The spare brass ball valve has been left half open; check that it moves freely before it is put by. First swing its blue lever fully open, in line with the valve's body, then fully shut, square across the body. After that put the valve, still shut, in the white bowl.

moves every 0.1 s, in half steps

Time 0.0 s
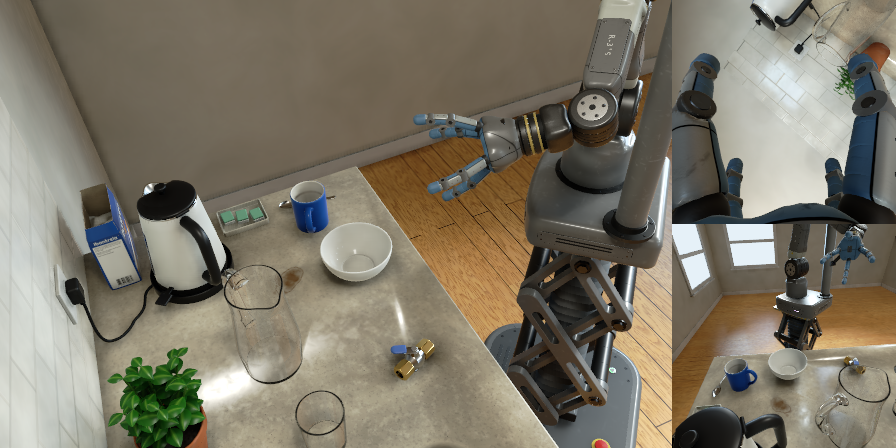C542 R523645447405529510488494401126t500427623i572500623m500572623r428500623e604601497

R501498502t500501500i499500500m500499500r501500500
R499504498498504494500t500512500i488500500m500488500r512500500
R496516491494512485500
R492530481488520469500t500511499i490500499m500490499r510500499
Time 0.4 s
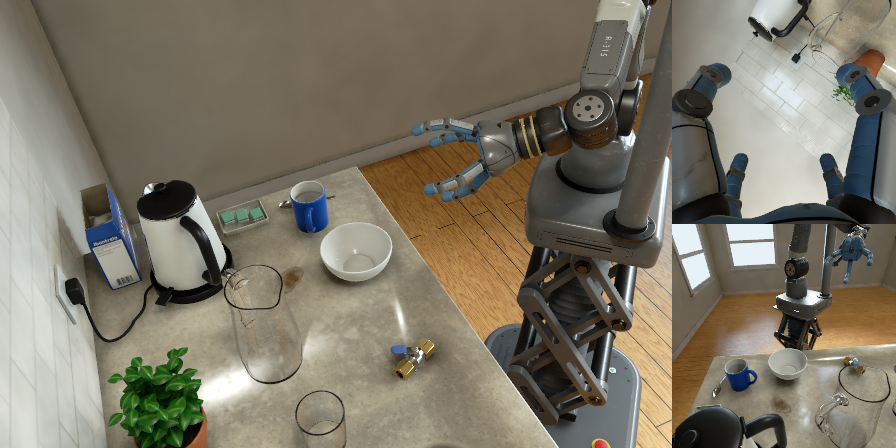C542 R522648446408537514482492402110t500438624i562500624m500562624r438500624e603602495

R489542474482528457500t500507499i491500499m500491499r509500499
R486548469477530450500t500506500i496500500m500496500r504500500
R484552467472528446500t500505500i495500500m500495500r505500500
R484552470470524446500t500499501i491500501m500491501r509500501
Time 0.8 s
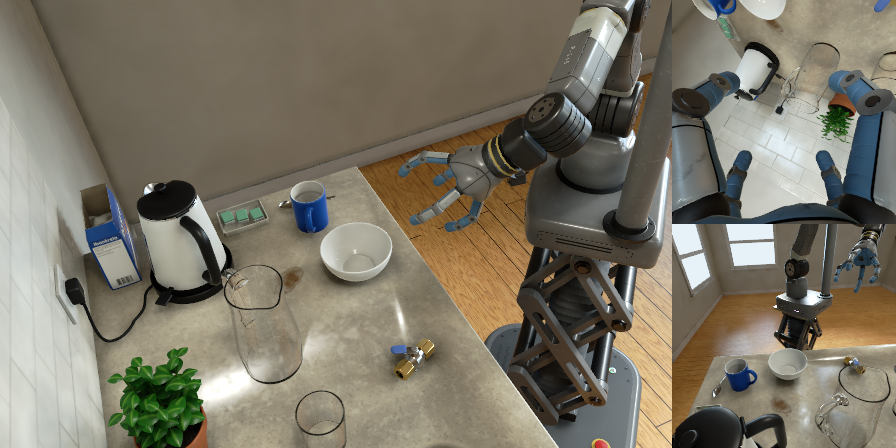C542 R519658439429567521460487409098t500445623i556500623m500556623r444500623e595606484

R485550471467522445500t500511501i473500498m500473498r527500498
R485552471464518445500t500501500i499500500m500499500r501500500
R485552471461514444500t500514499i486500498m500486498r514500498
R485552471460512445500t500496499i513500500m500513500r487500500
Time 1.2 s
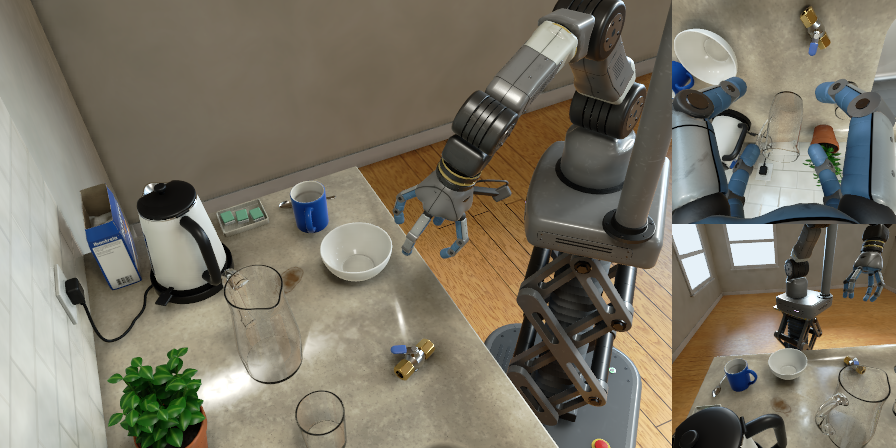C542 R516671432464593507443484420080t500451624i543500623m500543623r457500623e583613479

R487554470456510448500
R487546475461508454500
R492534481469506466500
R498520490479504480500
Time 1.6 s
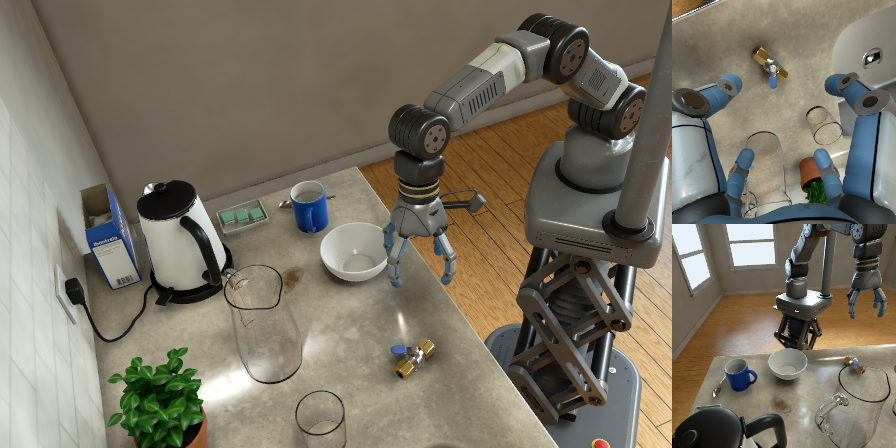C542 R513682426497598480432483429093t500447623i553500623m500553623r447500623e570621478

hold
Ri501500500m500501500r499500500
R503496500500500500500
R503498500
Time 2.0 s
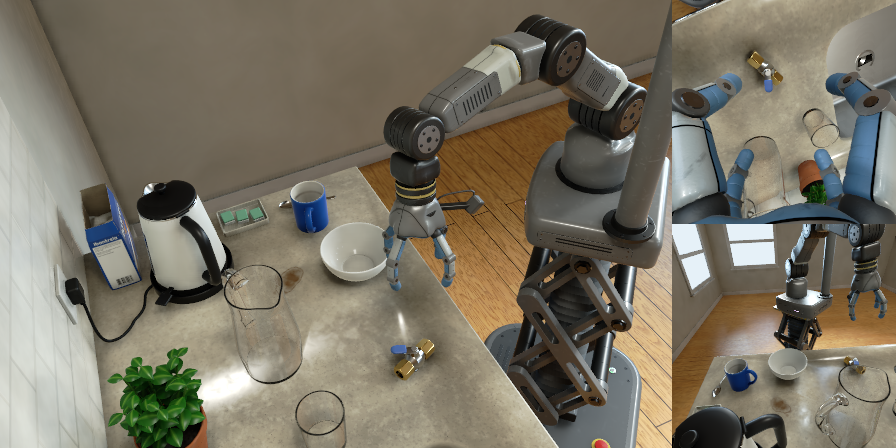C542 R513682426498597478431482429094t500446623i553500623m500553623r447500623e569622479

hold
hold
R504496502
R505494504
hold
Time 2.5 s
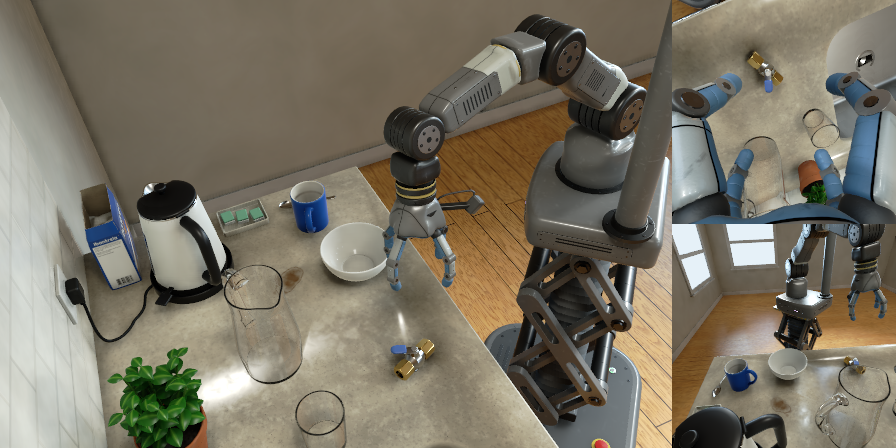C542 R513682426498597478431483429094t500446623i553500623m500553623r447500623e569621479

hold
hold
R504500502
R504508502e499512498
R503518500e499524498
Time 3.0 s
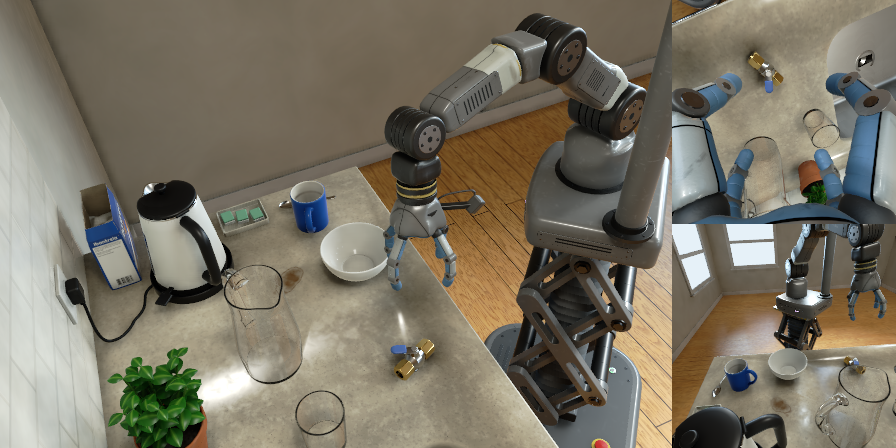C542 R513682426498597478431482429094t500446623i553500623m500553623r447500623e570622479

R504532502e499538498
R502540503e500544500
R502550503e499548498
R503546500e499546498
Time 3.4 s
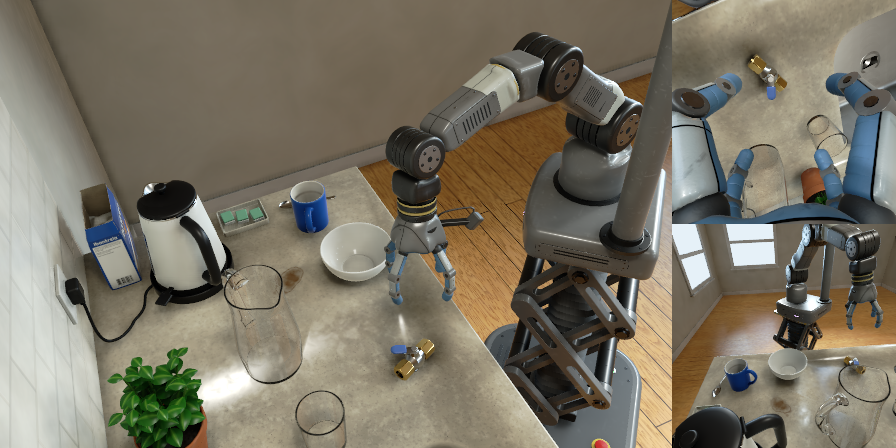C542 R513692426498597478431483429094t500446623i553500623m500553623r447500623e570630479

R503540500e499544498
R503536500e499542498
R502538503e499542498
R502538503e499542498
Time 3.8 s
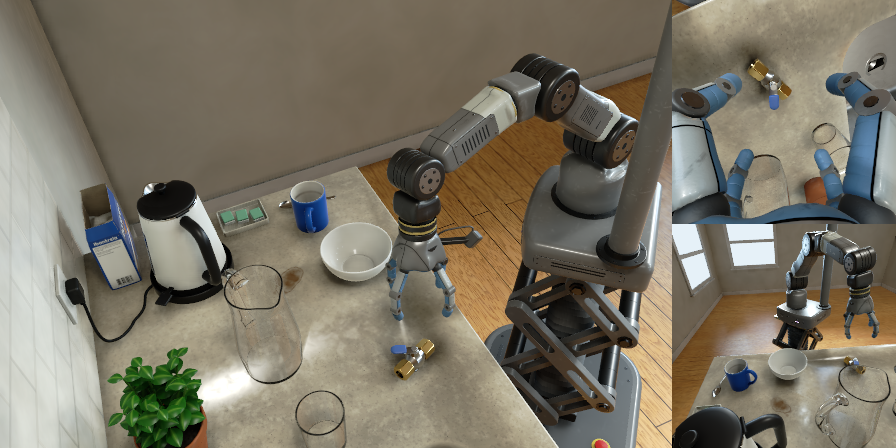C542 R513701426498597478431483429094t500446623i553500623m500553623r447500623e569639479

R501536502e499542498
R503536500e499542498
R503538500e499542498
R504538502e500542500
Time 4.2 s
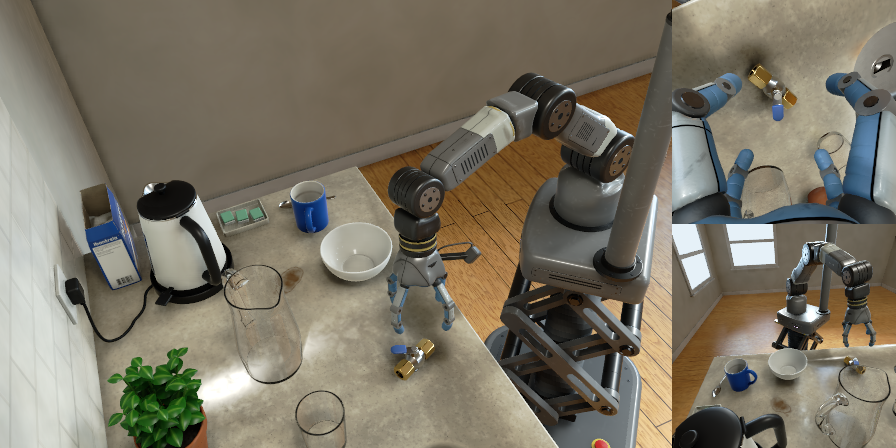C542 R513710426498597478431483429094t500446623i553500623m500553623r447500623e569648479

R501536502e500542500
R501536502e499542498
R503536500e499540498
R504536502e500540500
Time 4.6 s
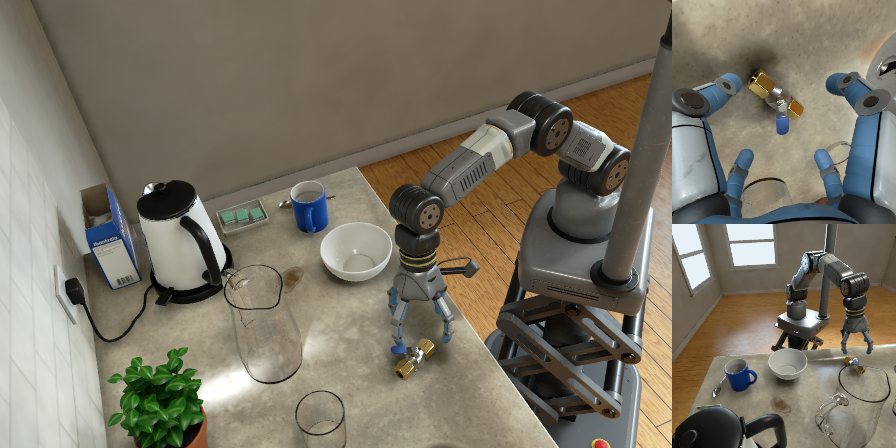C542 R513719426498597478431483429094t500446623i553500623m500553623r447500623e569657479

R504536502e500542500
R501532502e500544500
R501524502e499540498
R501512502e500524500
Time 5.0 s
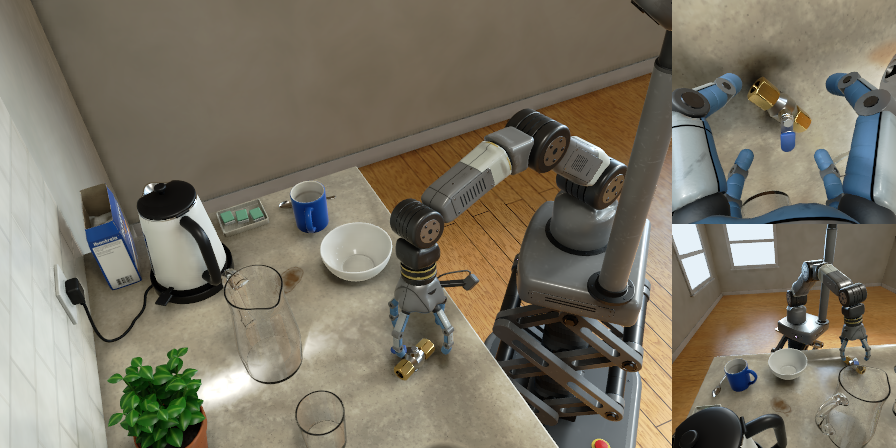C542 R513726426498597478431483429094t500446623i553500623m500553623r447500623e570665479

hold
hold
hold
hold
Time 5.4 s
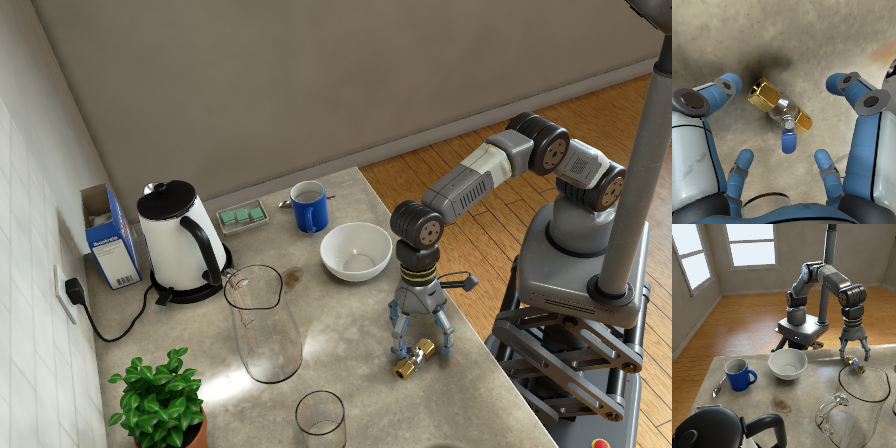C542 R513726426498597478431482429094t500446623i553500623m500553623r447500623e570666479

hold
R506498491
R510498479502500499500
R514502471503500498500
